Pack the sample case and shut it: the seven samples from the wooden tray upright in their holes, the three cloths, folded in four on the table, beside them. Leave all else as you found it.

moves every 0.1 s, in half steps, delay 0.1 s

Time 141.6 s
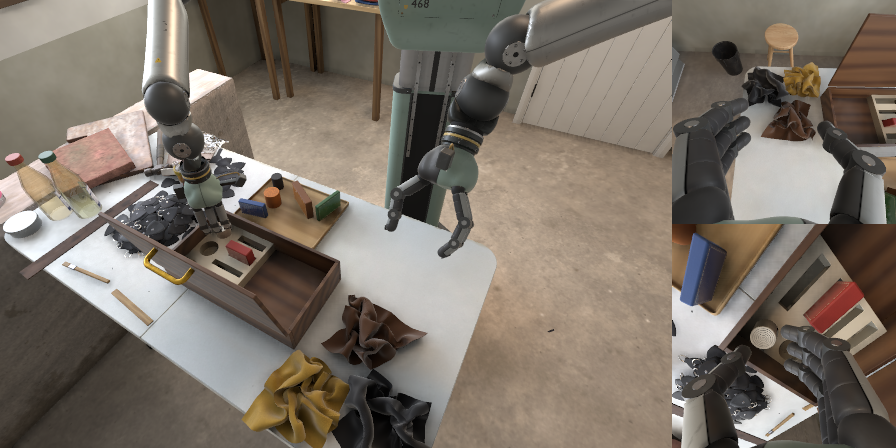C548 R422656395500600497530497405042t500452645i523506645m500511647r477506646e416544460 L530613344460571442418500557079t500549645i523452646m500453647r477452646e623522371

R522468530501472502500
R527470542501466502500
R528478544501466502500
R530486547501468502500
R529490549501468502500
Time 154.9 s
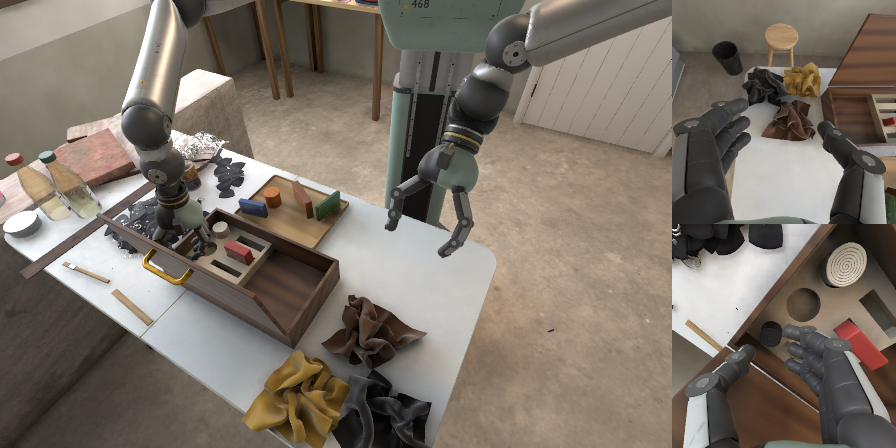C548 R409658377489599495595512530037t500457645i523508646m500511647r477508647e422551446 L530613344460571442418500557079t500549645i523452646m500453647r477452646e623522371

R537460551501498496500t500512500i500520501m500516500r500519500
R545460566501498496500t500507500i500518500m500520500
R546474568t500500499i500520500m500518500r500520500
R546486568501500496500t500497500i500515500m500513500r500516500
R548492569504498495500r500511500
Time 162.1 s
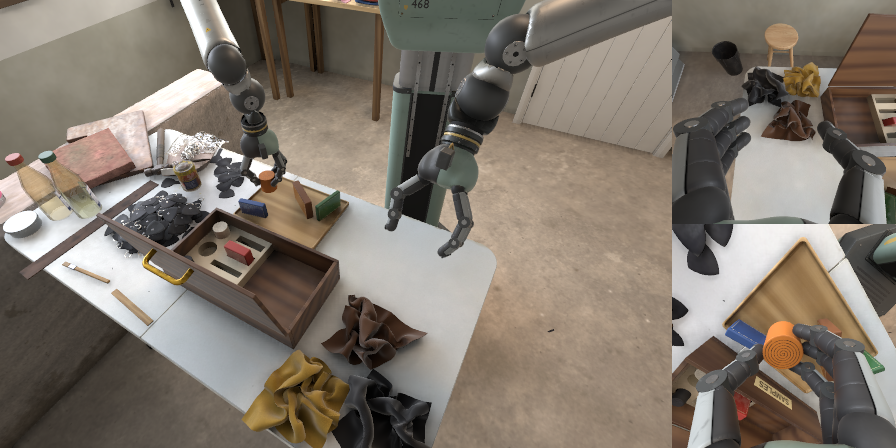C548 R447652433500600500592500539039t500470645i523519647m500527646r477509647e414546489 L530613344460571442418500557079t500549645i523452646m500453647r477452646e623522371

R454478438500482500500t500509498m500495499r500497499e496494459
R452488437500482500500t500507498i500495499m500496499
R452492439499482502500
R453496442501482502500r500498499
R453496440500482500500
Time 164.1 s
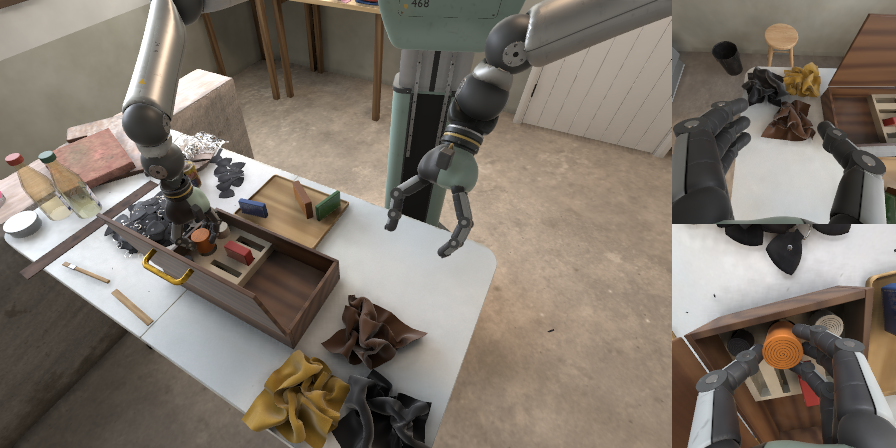C548 R412660388499600502563499578039t500470645i523518646m500527646r477509647e420551451 L530613344460571442418500557079t500549645i523452646m500453647r477452646e623522371

hold
R504504499500494500500
R507510498500490500500
R506510500500492500500
R503506503
R501504502
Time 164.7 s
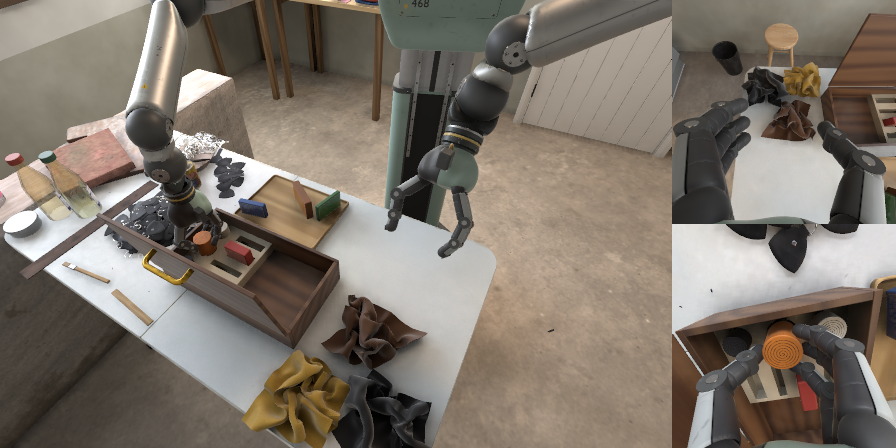C548 R413662388500600502559498581039t500470645i523518646m500527646r477509647e420551450 L530613344460571442418500557079t500549645i523452646m500453647r477452646e623522371

R502504501
R502506501
R504506501
R503504503
R501502502t500508498r500499500
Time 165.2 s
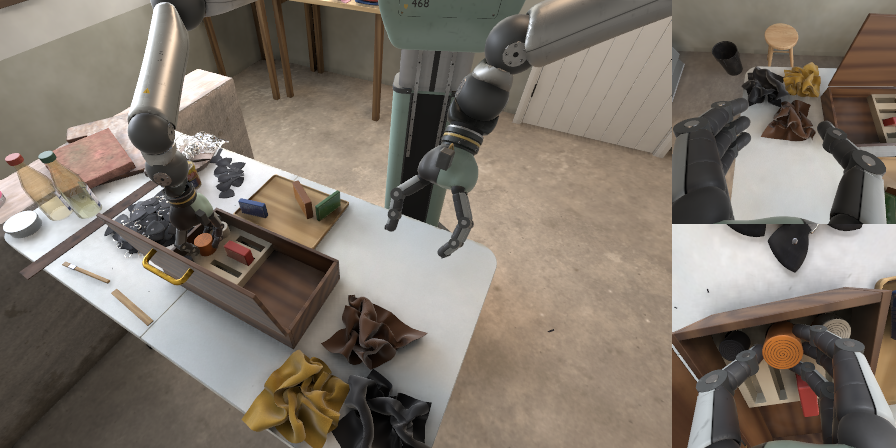C548 R413665388500600502559498581039t500470645i523518646m500527646r477509647e421552449 L530613344460571442418500557079t500549645i523452646m500453647r477452646e623522371

hold
hold
hold
Rt500504499i500498499m500498499
Rt500499500i500499500m500499500r500500499
Ri500501500m500501500r500501500
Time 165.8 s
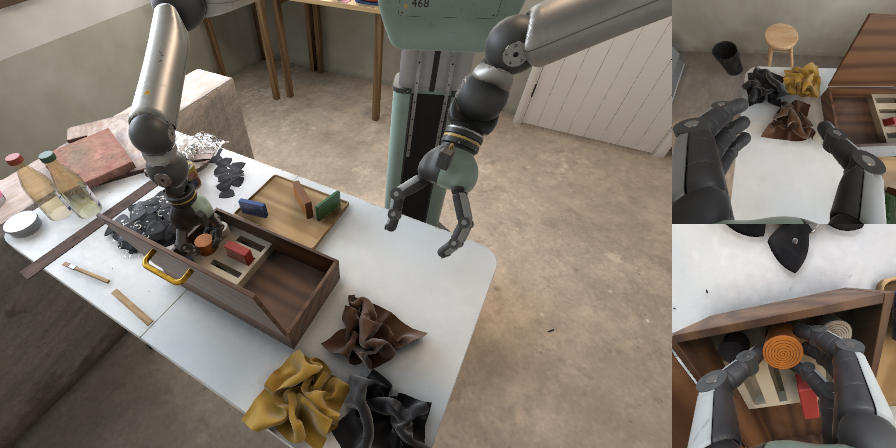C548 R413665388500600502559499581039t500470645i523519646m500527646r477509647e421553449 L530613344460571442418500557079t500549645i523452646m500453647r477452646e623522371

Rt500499500
Rt500499500i500501500m500501500r500502500
Ri500501500m500502500r500502500
Rt500495500i500506500m500505500r500507500
Rt500493500i500513500m500507500r500513500
Rt500494500m500505500r500514500
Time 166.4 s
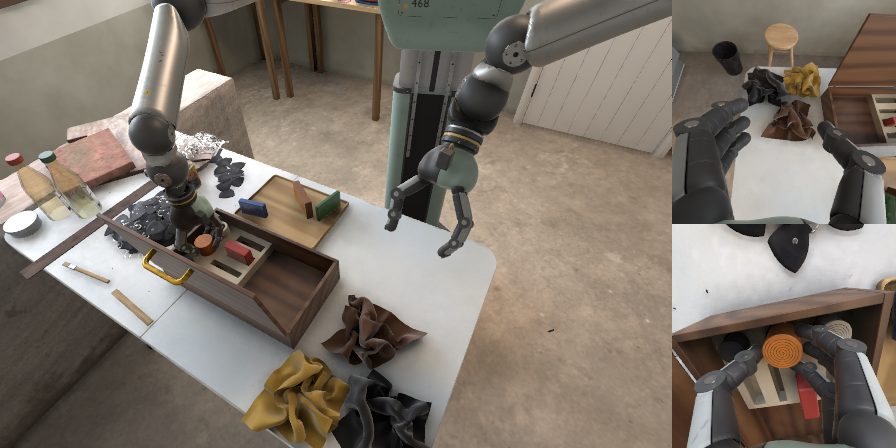C548 R413665388500600502559499581044t500468645i523521647m500530647r477512647e421553449 L530613344460571442418500557079t500549645i523452646m500453647r477452646e623522371

Rt500497500i500507500m500502500r500513500
Rt500500499r500511500
Rt500501500m500501500
Rt500502500m500502500
Rt500503500i500502500
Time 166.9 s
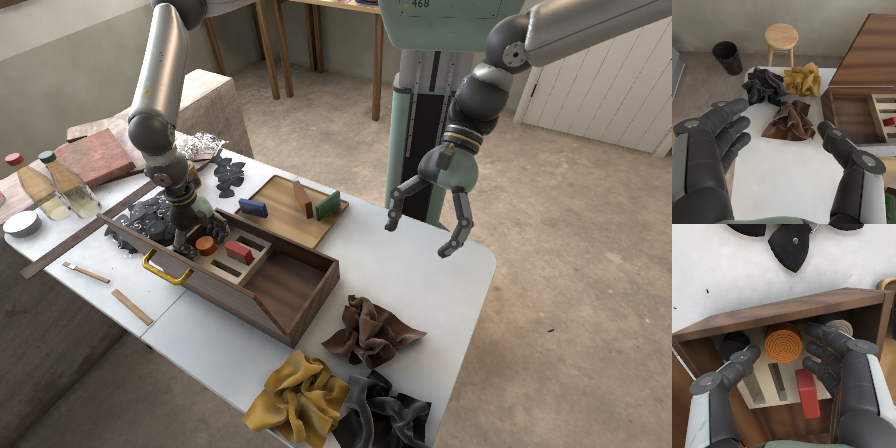C548 R413665388500600502559499581052t500463645i523531647m500533646r477530647e421553449 L530613344460571442418500557079t500549645i523452646m500453647r477452646e623522371

hold
hold
R503494503
R503488503i500502500
R502474501m500502501
R502458501m500501500
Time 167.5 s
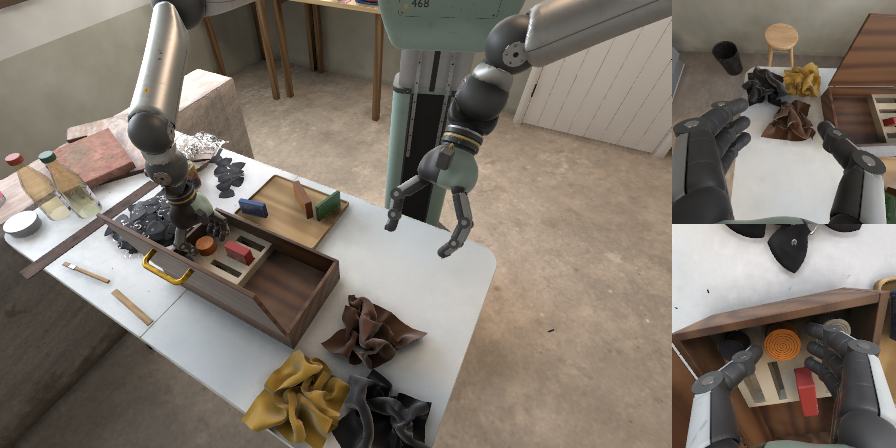C548 R413664388500600502559498581051t500466645i523532646m500534646r477532647e421552449 L530613344460571442418500557079t500549645i523452646m500453647r477452646e623522371

R502460501i500499500m500499500
R503478503i500499500m500498500
Rm500497500
R502498501
hold
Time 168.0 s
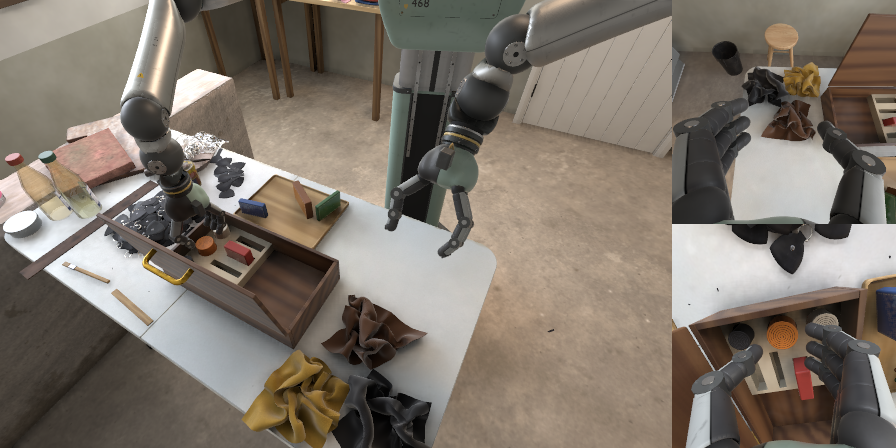C548 R413658388500600502559499581050t500466645i523532646m500533647r477532647e419550451 L530613344460571442418500557079t500549645i523452646m500453647r477452646e623522371

R510488509500508500500t500503500i500497500m500497500r500496500
R525472520500522500500t500507500i500493500m500494500r500495500
R539466531498532499500t500510500i500494500r500495500
R547468531498534501500t500505500i500495500m500495500r500495500
R551476532500534500500t500505500i500495500m500495500r500495500
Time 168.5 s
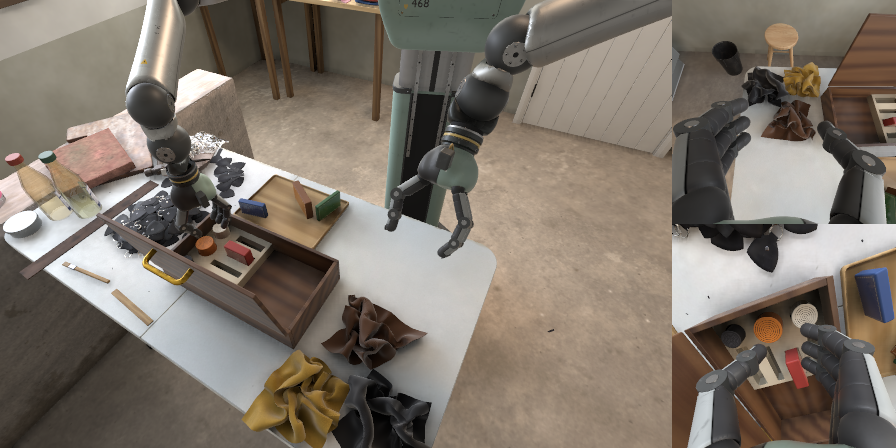C548 R419653392500600501572499569038t500472645i523527646m500528647r477527647e418548457 L530613344460571442418500557079t500549645i523452646m500453647r477452646e623522371

R555484527500534500500t500501500i500500501m500499500r500499500
R556490528500536500500t500504499i500499499m500498499r500498499
R559492526501536498500t500501500i500499500m500498500r500498500
R558494528501534498500t500502500m500499500r500499500
R558494528500534500500t500505499i500496500m500497500r500497500e499498502
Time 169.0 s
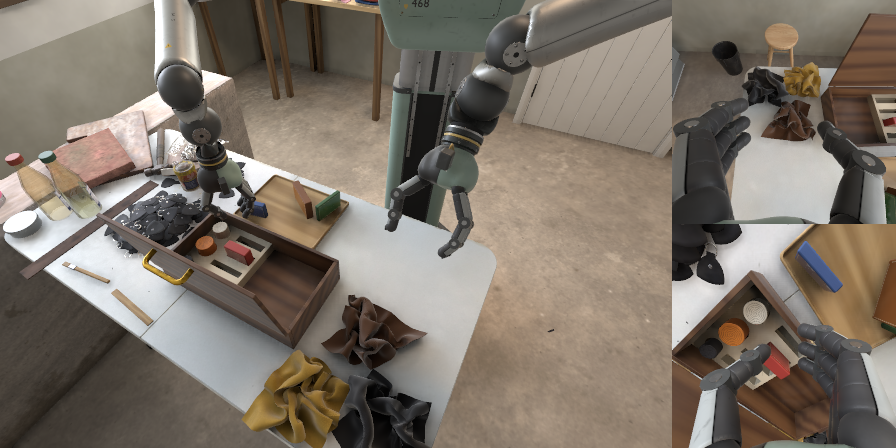C548 R433650400500600501591499543031t500476644i523524646m500524646r477523646e416548464 L530613344460571442418500557079t500549645i523452646m500453647r477452646e623522371

R559496526500536500500t500509498i500494499m500495499r500495499e499498502
R558496524500536500500t500499500i500499500m500499500r500499500e501504498
R559498526500536500500t500497501e502506494
R559498526500536500500e502506492
R559498526501534498500e503506490
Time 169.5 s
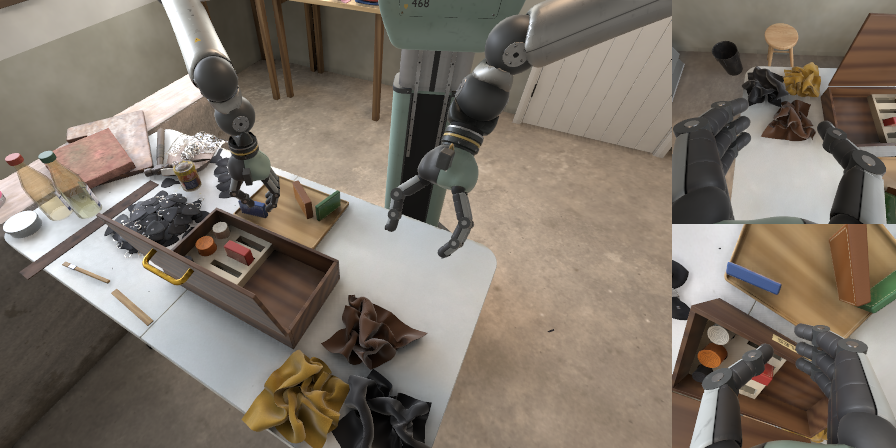C548 R448649407500600501599500511026t500478644i523521646m500522646r477521646e416548465 L530613344460571442418500557079t500549645i523452646m500453647r477452646e623522371

R559500526499534498500e503504489
R560500524498536499500
R558500524500536500500
R559502526500534500500
R560502524500534500500
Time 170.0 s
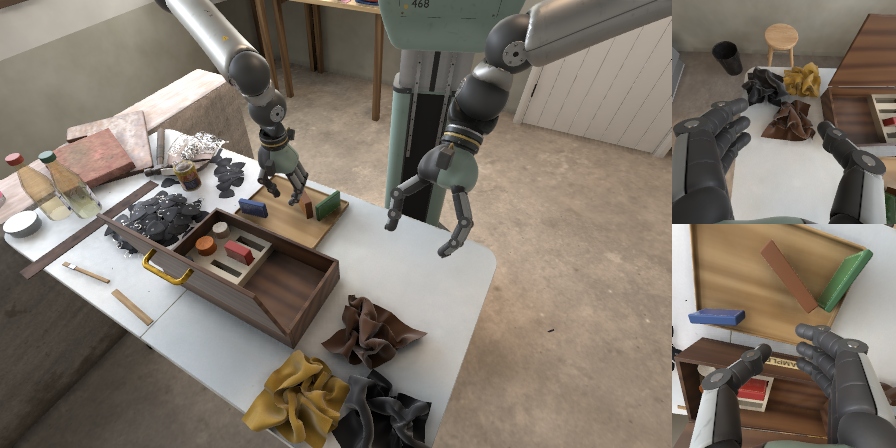C548 R464650414500600500598500478028t500476645i523522646m500522646r477521646e416549462 L530613344460571442418500557079t500549645i523452646m500453647r477452646e623522371

R560504524500536500500
R557508526500536500500
R557514526500536500500
R556520523501536498500
R552528520501534498500
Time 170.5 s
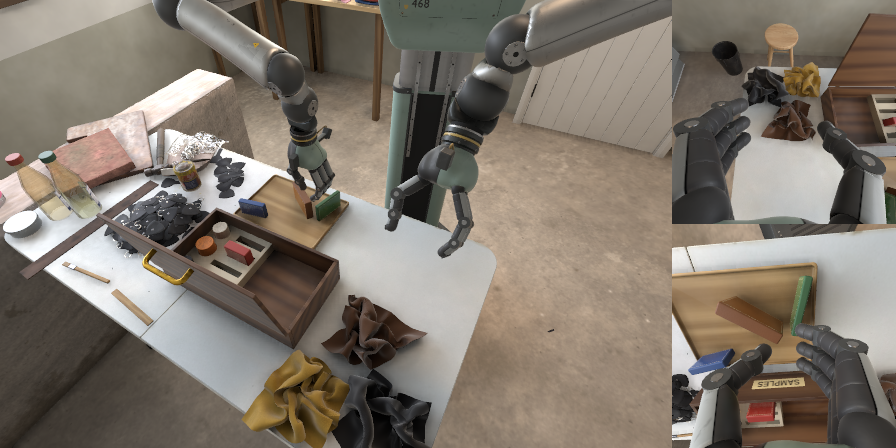C548 R479652420500600500585500447028t500476645i523522646m500522646r477521646e419554454 L530613344460571442418500557079t500549645i523452646m500453647r477452646e623522371

R547536518500534500500
R533532514500528500500
R517514507498514499500
hold
R501498502500500500500
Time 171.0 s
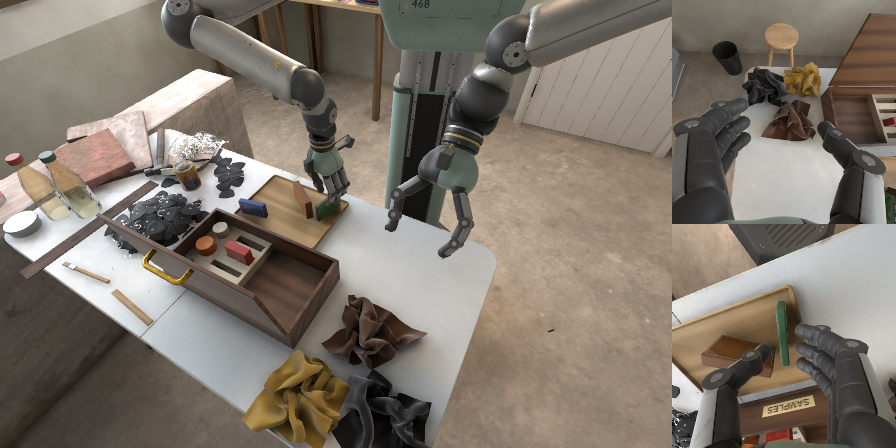C548 R487659423500600499571499430028t500476645i523522646m500522646r477521646e423561448 L530613344460571442418500557079t500549645i523452646m500453647r477452646e623522371

hold
R502506501
R502520501
R504530501e507510492
R502532501
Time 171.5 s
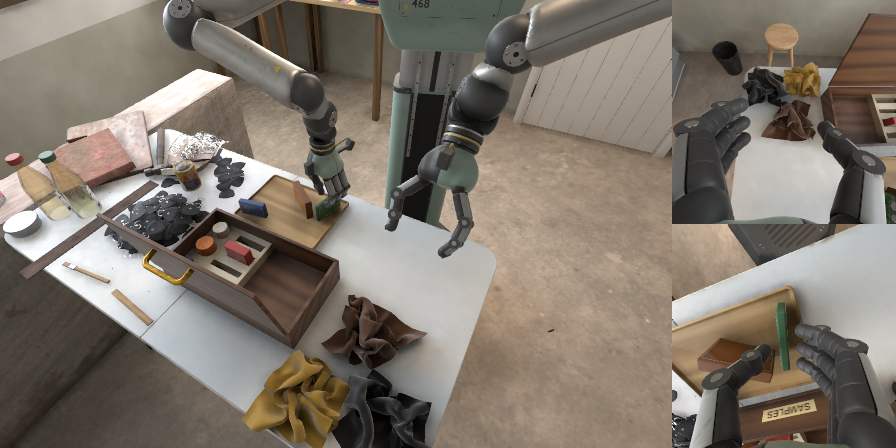C548 R487662423500600500571500430028t500476645i523522646m500522646r477521646e423562448 L530613344460571442418500557079t500549645i523452646m500453647r477452646e623522371

R502524501499502502500
hold
R503500503500500500500
R501498502
hold
